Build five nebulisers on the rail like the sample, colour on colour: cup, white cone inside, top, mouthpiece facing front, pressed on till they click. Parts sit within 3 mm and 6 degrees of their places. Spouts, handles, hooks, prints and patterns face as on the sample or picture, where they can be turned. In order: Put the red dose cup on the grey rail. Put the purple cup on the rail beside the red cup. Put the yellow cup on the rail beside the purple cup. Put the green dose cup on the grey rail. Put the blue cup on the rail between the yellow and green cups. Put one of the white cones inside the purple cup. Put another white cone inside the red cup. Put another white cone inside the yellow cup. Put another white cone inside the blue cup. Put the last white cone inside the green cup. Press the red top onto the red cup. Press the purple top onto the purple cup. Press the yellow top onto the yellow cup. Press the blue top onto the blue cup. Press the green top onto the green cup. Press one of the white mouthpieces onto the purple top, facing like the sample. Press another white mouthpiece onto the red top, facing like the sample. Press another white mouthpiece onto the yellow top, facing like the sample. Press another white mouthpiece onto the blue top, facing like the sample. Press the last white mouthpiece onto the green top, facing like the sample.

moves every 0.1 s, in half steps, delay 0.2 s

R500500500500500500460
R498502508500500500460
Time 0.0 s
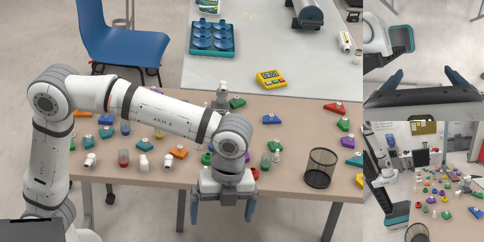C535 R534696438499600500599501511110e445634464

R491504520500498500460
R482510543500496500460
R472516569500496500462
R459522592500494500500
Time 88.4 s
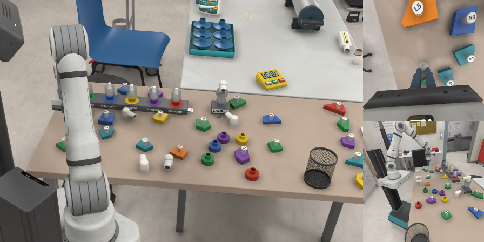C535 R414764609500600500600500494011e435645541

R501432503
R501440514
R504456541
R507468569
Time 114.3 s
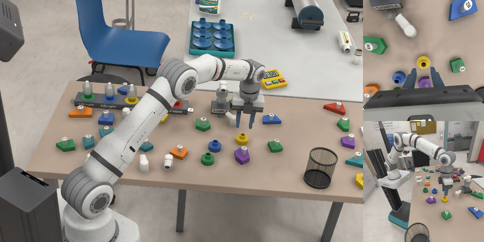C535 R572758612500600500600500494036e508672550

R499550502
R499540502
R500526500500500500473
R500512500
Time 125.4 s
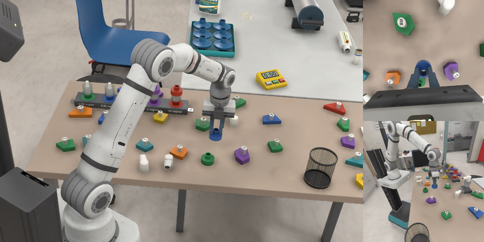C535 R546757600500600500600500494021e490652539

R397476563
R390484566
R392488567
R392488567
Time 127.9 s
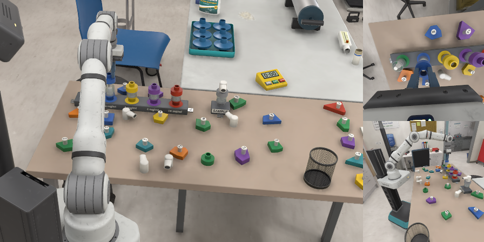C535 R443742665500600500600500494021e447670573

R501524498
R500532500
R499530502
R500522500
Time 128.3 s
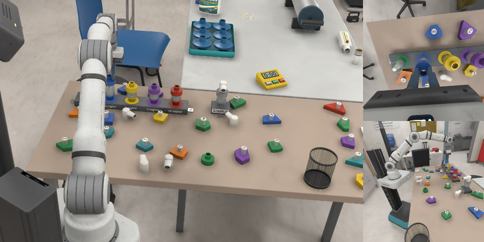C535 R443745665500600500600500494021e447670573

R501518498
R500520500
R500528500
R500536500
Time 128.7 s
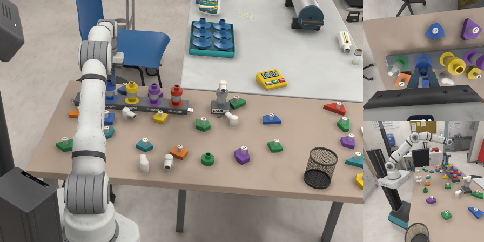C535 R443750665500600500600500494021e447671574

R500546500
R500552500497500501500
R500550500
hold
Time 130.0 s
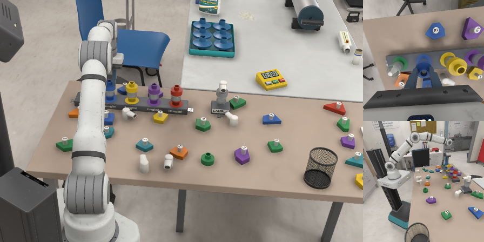C535 R442751665500600500600500494030e447672574

hold
R503488499
R504474498
R513458489
R528454475500500500506
R556468451
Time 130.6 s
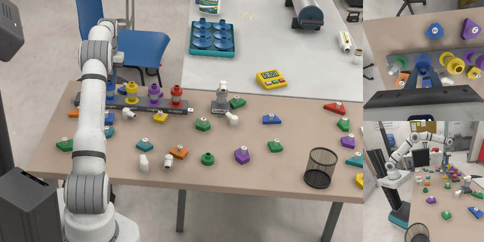C535 R443749665500600499600500494030e447671574

R579488432500500500500
R594502421
R599510416
R600514415
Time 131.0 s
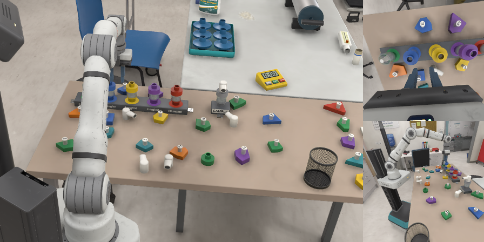C535 R454742655499600500600500494030e452661565

R600516415
R600516415
R599514416
R599514416
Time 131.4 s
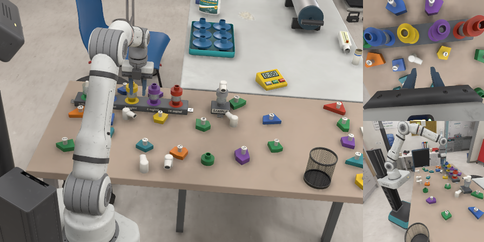C535 R475745637499600500600501494036e460651551

R600514415
R600516415
R599516416
R599516416499500497500
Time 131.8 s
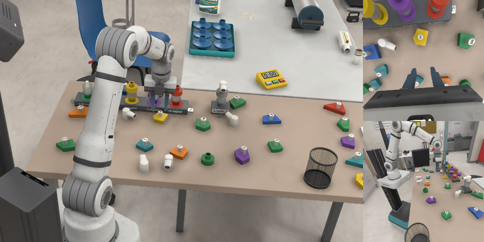C535 R497748618499600500600501494036e468645541

R599514416
R599514416
R597516420
R584518431
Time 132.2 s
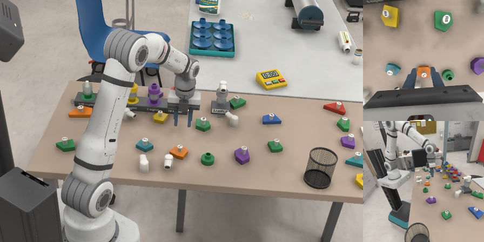C535 R518752599500600500600501494036e475643533

R566518446
R541518466
R523518481
R508510493
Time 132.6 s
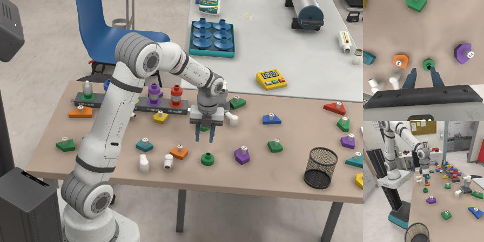C535 R536755584499600500600501494036e482644528

R503502499
R500500500
hold
R500502500
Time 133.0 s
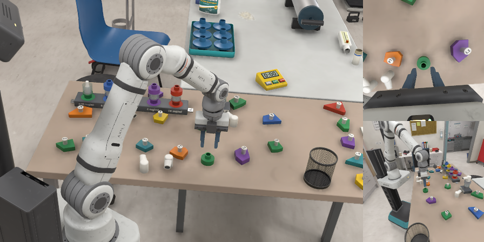C535 R539758581500600500600500494036e484645528

R500512500
R500528500
R500544500
R498550499
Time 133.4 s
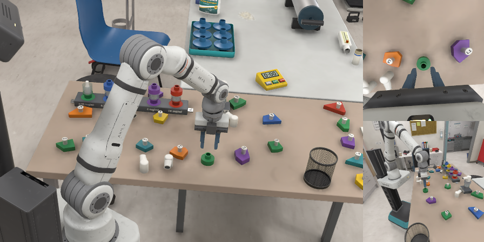C535 R539759581500600500600500494036e485645529

R499540497
R501524498500500500473
R500510500
R500504500
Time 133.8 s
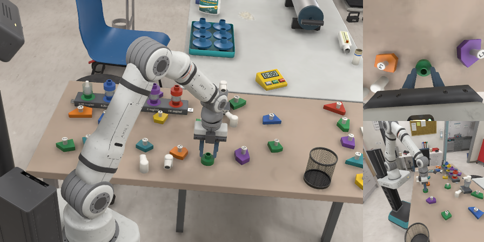C535 R539768581500600500600500494036e488648532

hold
hold
hold
R500488500
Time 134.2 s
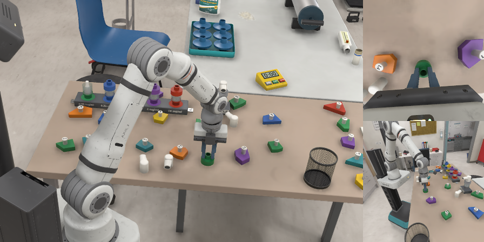C535 R539770581500600500600500494021e489649533

R500472500
R498446499
R497428501
R491430504
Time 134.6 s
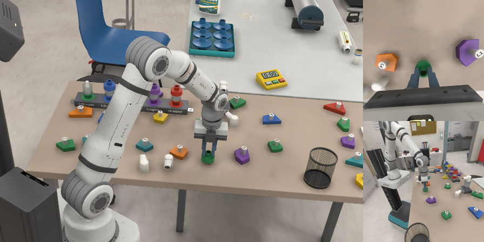C535 R539766581500600500600500494021e488648531

R481444512
R456460532
R430472549
R408480562
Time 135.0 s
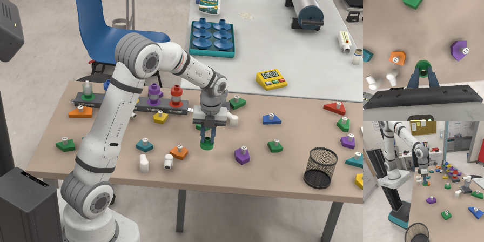C535 R536752583500600500600500494021e482643527

R400486569
R396488572
R395488573
R395488573
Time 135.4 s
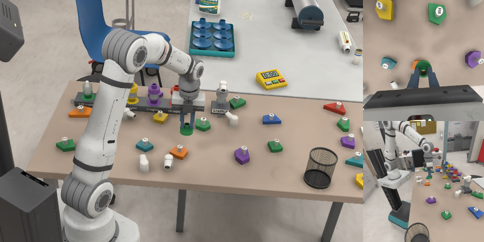C535 R516748597500600499600500494021e474642529

R395488573
R396488572
R396488572
R395488573
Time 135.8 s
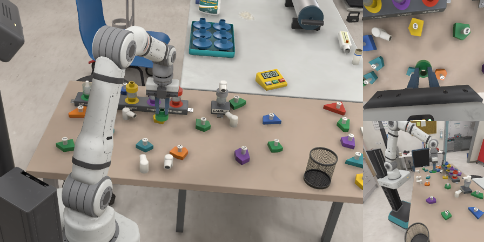C535 R494745613501600499600499494021e466642535

R395488573
R398488573
R398488573
R396488572
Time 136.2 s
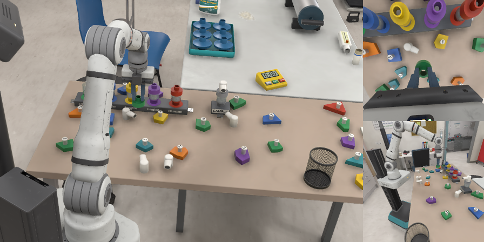C535 R471743629501600499600499494021e459646544

R396488572
R396488572
R396488572501500503500
R399490571
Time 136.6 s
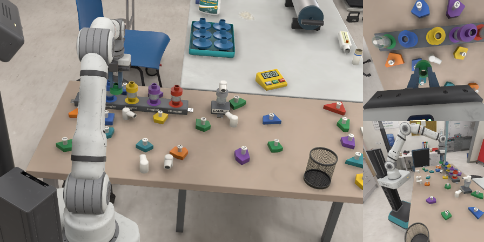C535 R449740645501600499600499494021e451652555

R403492568
R416502558
R434512545
R461518528
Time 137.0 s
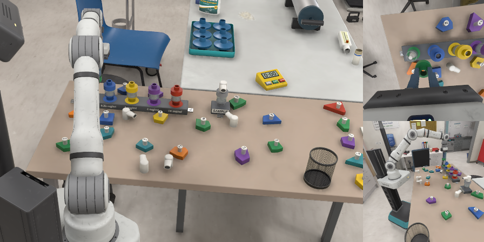C535 R428738661500600499600500494021e441665568

R483518513
R495512504
hold
hold
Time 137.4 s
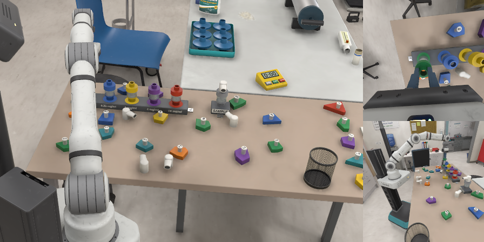C535 R420742666500600499600500494021e436674575

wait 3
R501504498
R501512498
R501524498
R500532500
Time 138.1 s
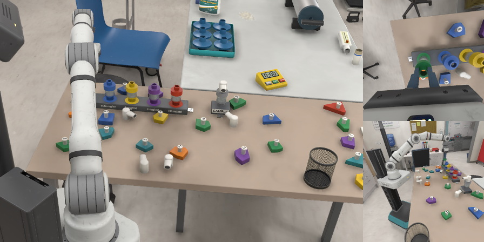C535 R420743666500600500600500494021e436674575

R500530500
R500524500
R498520499
R500520500
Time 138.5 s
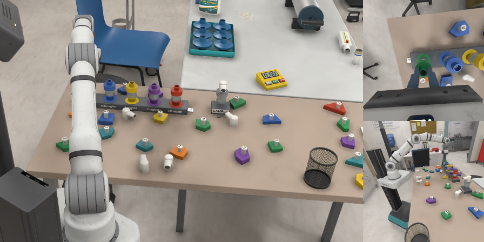C535 R420749666500600499600500494021e436675575

R500524500
R500532500
R500540500
R500548500
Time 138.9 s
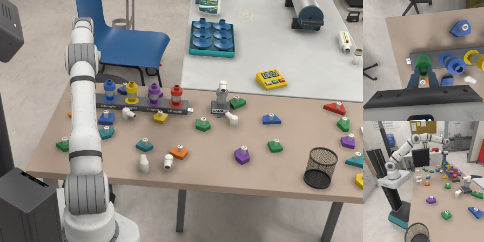C535 R420750666500600500600500494021e436675576

R500548500
hold
hold
R501524498
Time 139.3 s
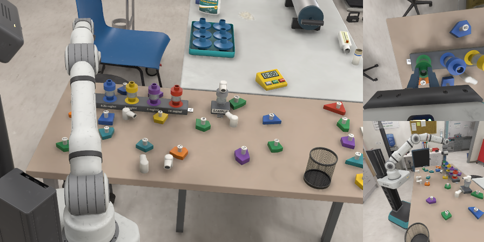C535 R420750666499600502600501494021e436675576

R501506498496500500510
R501500498496500500509
hold
hold
hold
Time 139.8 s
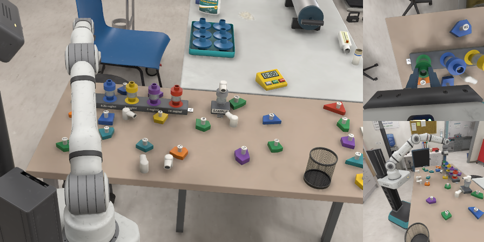C535 R420751666499600500600501494029e436675575

hold
R500488500
R501474498
R507466488
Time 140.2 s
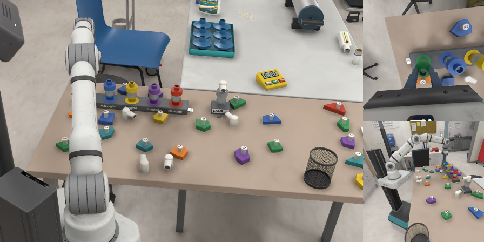C535 R420750666500600499600500494030e436675576

R516468472500502500514
R534480450500510500500
R546494429500522500500
R553502420500536500500
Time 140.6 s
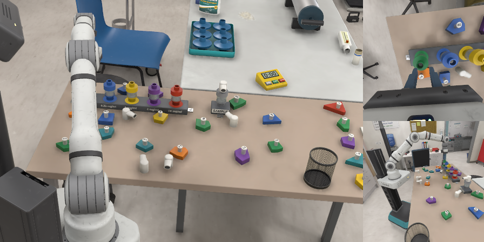C535 R423744662499600499600500492031e437671573

R554506418500546500500
R553510420500554500500
R553510420500560500500
R552510419498568499500
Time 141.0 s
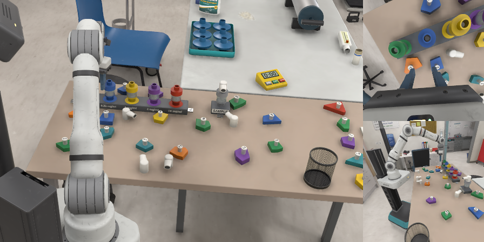C535 R434745645499600500593501464044e443656559

R554508418498574499500
R554510418500578500500
R554510418500582500500
R552510419499584502500
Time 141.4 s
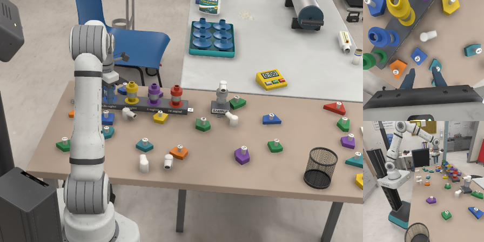C535 R445747627500600500563500422044e448646545

R553510420499586502500
R553510420498588499500
R553508420498588499500
R553510420500586500500
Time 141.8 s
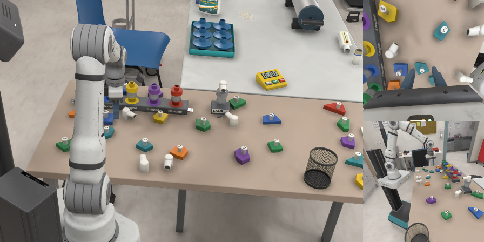C535 R457749609499600501504501400044e452640532

R554510418500584500500
R554510418500580500500
R553510420497576501500
R553510420497570501500
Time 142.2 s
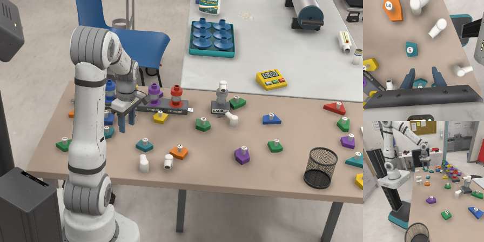C535 R468751591500600501444501417044e454636520

R552512422498564499500
R547514428501556498500
R541516438500548500500
R529518459498540499500
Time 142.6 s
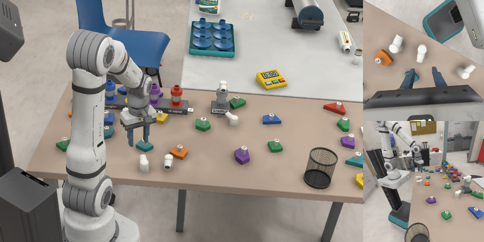C535 R479754574500600500410500456044e455633509

R516516480498530499500
R507510492498516499500
hold
hold
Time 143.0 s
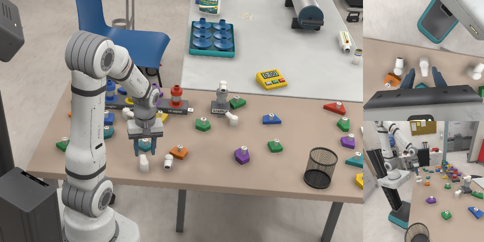C535 R484757566500600500402500482044e455633506

hold
R498508499
R497518498
R497532498
R497544501
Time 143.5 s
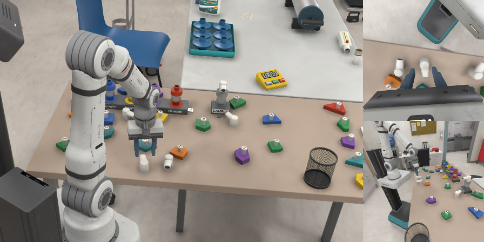C535 R484758566500600500402500482044e456633507

R497546501
R500540500
R500526500
R500514500502500501471
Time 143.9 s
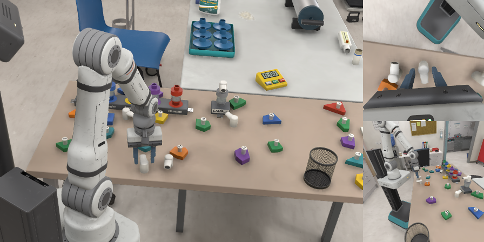C535 R484767566500600500402500482044e459634514

R500506500
R500504500
hold
hold
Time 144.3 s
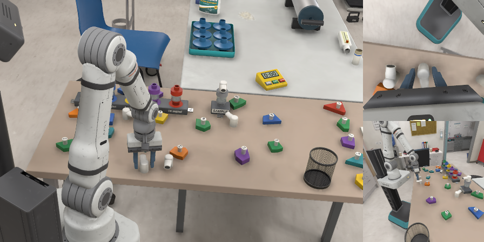C535 R484771566500600500402500482039e461635517

hold
R500486500
R501470498
R499444497
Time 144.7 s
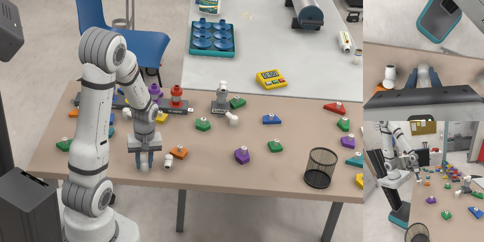C535 R484771566500600500402500482029e461635517

R500428500
R500430512
R501444526498498499500
R500462548498488499500
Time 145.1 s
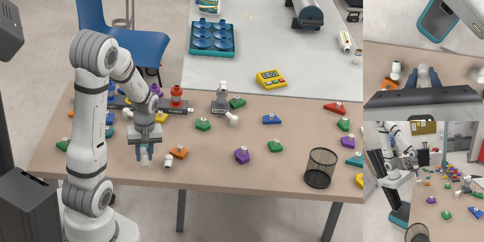C535 R484762566500600501402500482029e456633508

R500474567500476500500
R503482575500464500500
R502488577500456500500
R502488577502448501500
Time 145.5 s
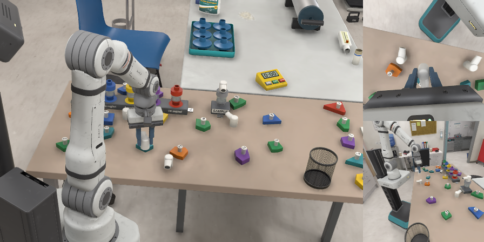C535 R484751575500600500404500473029e456633508

R502488577502440501500
R502490577500432500500
R500490576500426500500
R500488576500422500500
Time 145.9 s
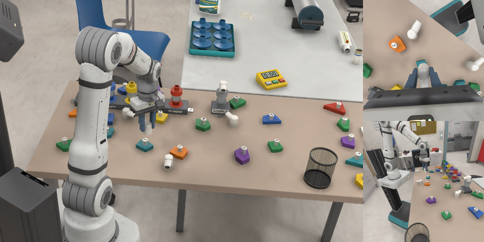C535 R485748592500600500421500439029e459636520

R503488575500418500500
R502490577503414499500
R502490577502414501500
R501488574500414500500
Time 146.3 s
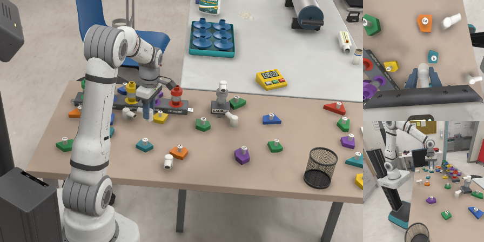C535 R485746609500600499468499405029e461640532

R502488577501412498500
R502488577501414498500
R503488575500416500500
R503490575500420500500
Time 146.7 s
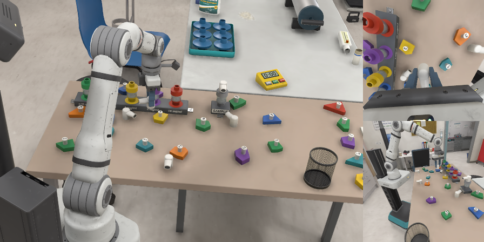C535 R486743626500600500532500405029e463646543

R502490577500424500500
R500490576500428500500
R500490576501434498500
R501494574503442499500
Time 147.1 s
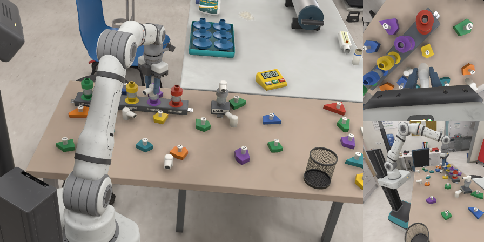C535 R486741642500600499580500440029e465655556

R502498568502452501500
R503506550500462500500
R501510531500470500500
R497506512501484498500
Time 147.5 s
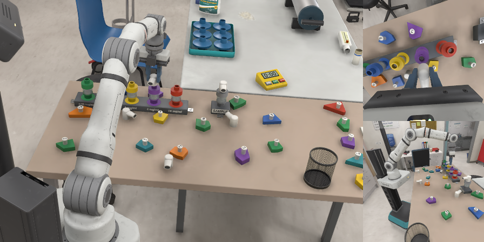C535 R487740658500600500598500480029e467667568

hold
hold
hold
R503504499
